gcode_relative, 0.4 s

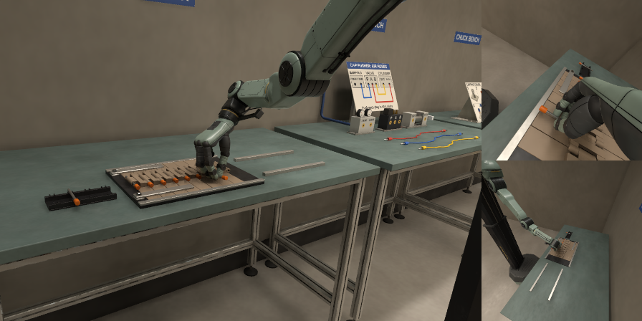R 603 -149 36, -16 4 -99, 26 97 0, 2, tips 19 44 148, 31 65 150, 8 66 150, -13 52 67. Camera -80 638 403, 57 -76 -30, -79 -62 7

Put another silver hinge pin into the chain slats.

G91 G1 X2.8 Y-0.9 Z-0.2 A0.0 B0.0 C0.0 S0.6
